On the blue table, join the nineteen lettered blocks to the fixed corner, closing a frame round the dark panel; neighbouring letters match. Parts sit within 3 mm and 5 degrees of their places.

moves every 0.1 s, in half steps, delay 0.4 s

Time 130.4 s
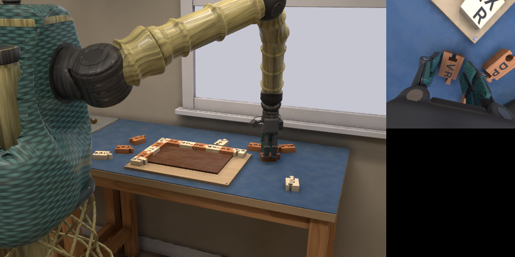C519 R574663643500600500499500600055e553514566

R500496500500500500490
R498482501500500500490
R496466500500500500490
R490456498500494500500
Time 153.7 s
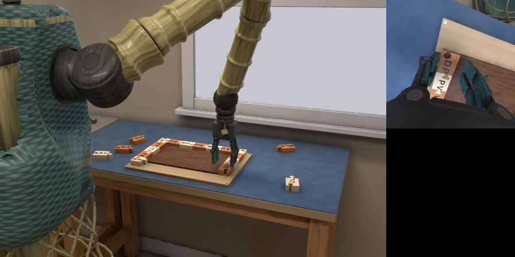C519 R526651608500600500407500536055e545488554

R384498539501470502500e442498581
R385500541501470502500e439500580
R386500540501470502500e438504576
R386498538501470502500e435504571
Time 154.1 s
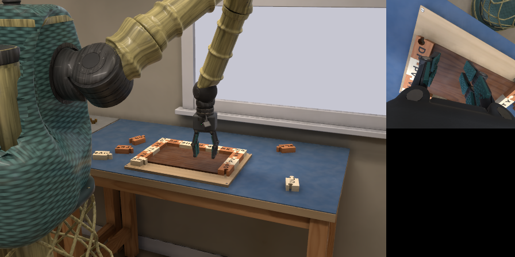C519 R504648615501600500402501518055e534484570

R386498538500472500500e434508569
R386500538500472500500
R386500540501470502500
R386498540499470503500e438516556
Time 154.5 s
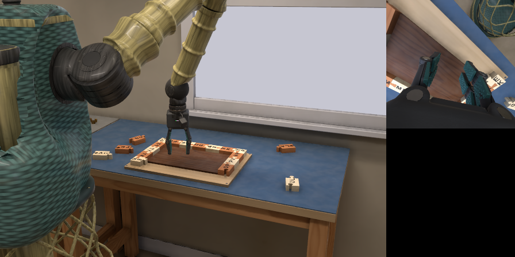C519 R479649623501600500400501495055e519484587

R386498540501470502500e442520550
R388500539501470502500e439522549
R389500541501472502500e436522548
R386498540501472502500e435524547
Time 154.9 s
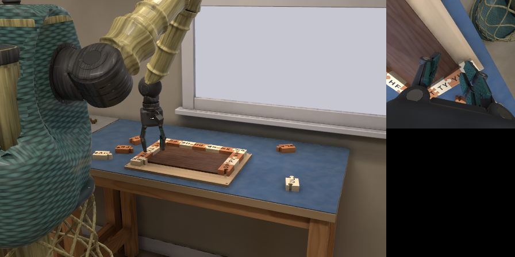C519 R454649632501600500404501473055e504487602

R385498541501470502500e436528544
R386500540500470500500e438534543
R388500539501470502500e437534539
R390506538501472502500e434534538
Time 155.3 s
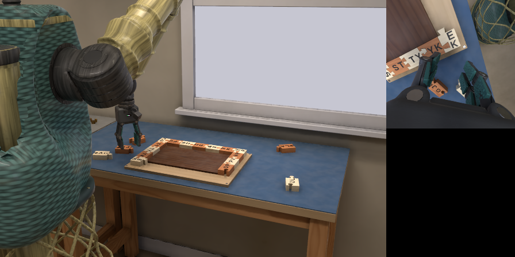C519 R430648640501600499412501452055e489491612

R397510535501474502500e438540537
R415522530501478502500e445544534
R432530524501482502500e451544528
R455536516503488501500e460538522
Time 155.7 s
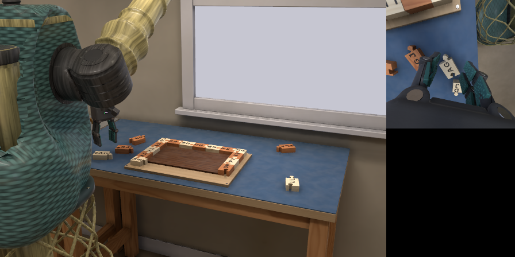C519 R405649648501600499425500434055e475499621

R474536510503494501500e472532517
R489526505
R498514501500498500500
hold
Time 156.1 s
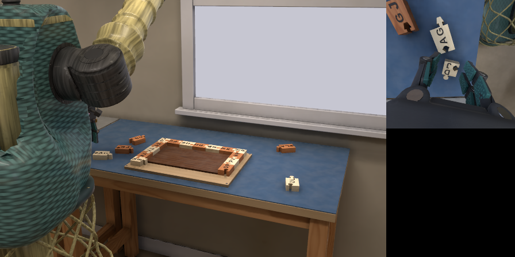C519 R387654654500600499436499423055e464508628

R502500499
hold
hold
R500500500
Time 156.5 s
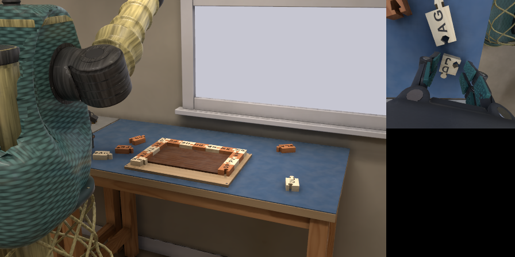C519 R385659655500600499438500421055e462511629

hold
hold
R502500499
hold
R500500500
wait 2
R500506500
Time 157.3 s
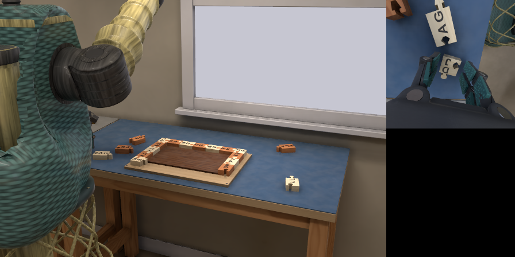C519 R385659655500600499438500422055e462511629

R500514500
R500522500
R500526500
R500518500
R500508500500500500460
R500502500500500500460
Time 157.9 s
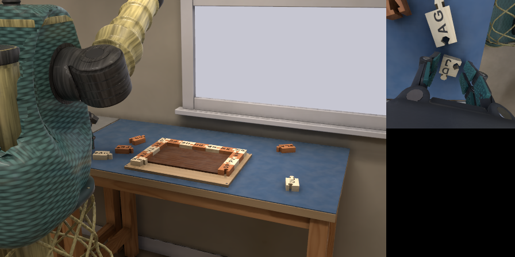C519 R385661655500600499438500421055e461513630

R499500498500500500460
R500500500500500500490
R498498501500500500490
R500484500502500499490e507492497
